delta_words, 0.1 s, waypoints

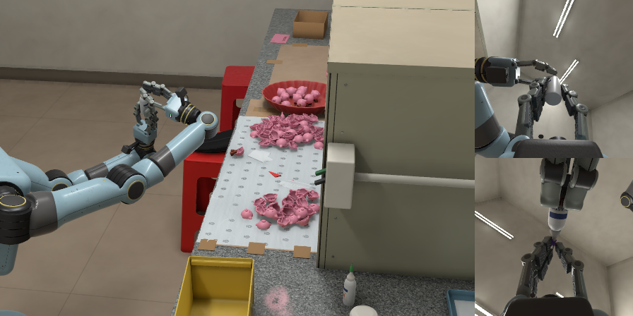R -296 806 1916, -85 -36 38, -51 42 -75, 6. L -305 882 1951, 10 -93 -36, -82 -28 49, 26. Camera 1809, 0 48 88, 100 1 0

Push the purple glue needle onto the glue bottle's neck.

R up 3 near 1 tipaway 0 close 6 L right 1 up 2 near 1 tipaway 1 close 26
